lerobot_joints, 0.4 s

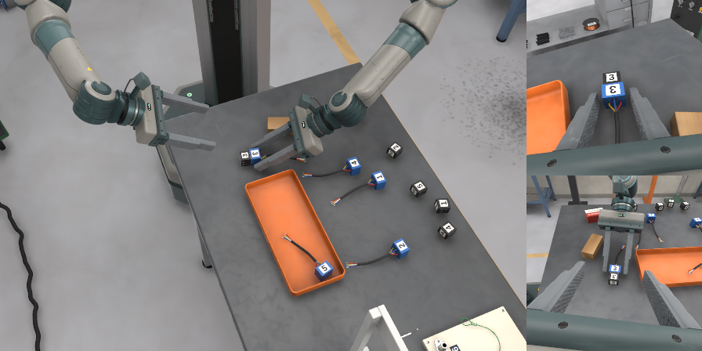R joints 64 -4 -73 56 -68 75 -74, 539 259 171, -50 65 -57, 82 56 -8, 90. L joints -8 67 -27 102 120 -30 99, 469 358 17, 44 -69 -58, -84 -54 0, 48. Torso joints 853. Camera 1205 690 1181, -50 -22 -84, -40 92 0
{"right_j1.pos": 64.1, "right_j2.pos": -4.3, "right_j3.pos": -73.4, "right_j4.pos": 55.9, "right_j5.pos": -67.9, "right_j6.pos": 74.5, "right_j7.pos": -73.7, "right_grip.pos": 71, "left_j1.pos": -7.9, "left_j2.pos": 67.0, "left_j3.pos": -26.9, "left_j4.pos": 102.2, "left_j5.pos": 120.2, "left_j6.pos": -29.8, "left_j7.pos": 99.1, "left_grip.pos": 38, "t1.pos": 853.4}

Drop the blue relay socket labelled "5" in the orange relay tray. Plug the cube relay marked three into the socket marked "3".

{"right_j1.pos": 64.1, "right_j2.pos": -4.2, "right_j3.pos": -73.4, "right_j4.pos": 56.1, "right_j5.pos": -67.9, "right_j6.pos": 74.5, "right_j7.pos": -73.6, "right_grip.pos": 71, "left_j1.pos": -8.9, "left_j2.pos": 68.9, "left_j3.pos": -25.9, "left_j4.pos": 103.9, "left_j5.pos": 121.1, "left_j6.pos": -29.2, "left_j7.pos": 99.8, "left_grip.pos": 38, "t1.pos": 853.5}
